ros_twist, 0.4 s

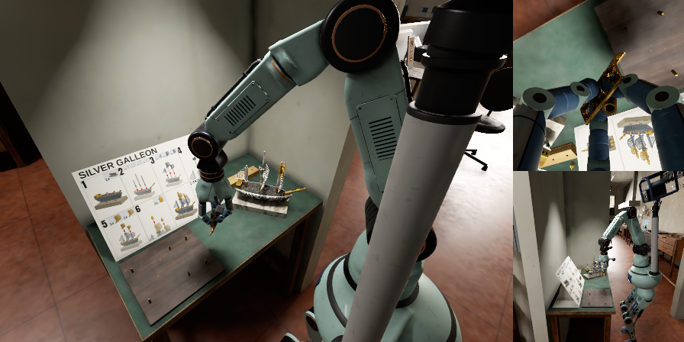R 347 206 171, -2 0 -100, 81 58 -2, 5, tips 0 -8 146, 11 6 146, -9 5 146. Base. Camera -75 465 705, 58 -56 -60, -67 -74 5

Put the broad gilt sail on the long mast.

twist: {linear: {x: 0.061, y: -0.164, z: 0.162}, angular: {x: 0.00, y: 0.01, z: 0.00}}
gripper: {position: 0.000}
thumb: {thumb_x: 0.000, thumb_y: 0.000, thumb_z: 0.000}
index: {index_x: 0.000, index_y: 0.000, index_z: 0.000}
middle: {middle_x: 0.000, middle_y: 0.000, middle_z: 0.000}
cmd_vel: {linear: {x: 0.000, y: 0.000}, angular: {z: 0.000}}
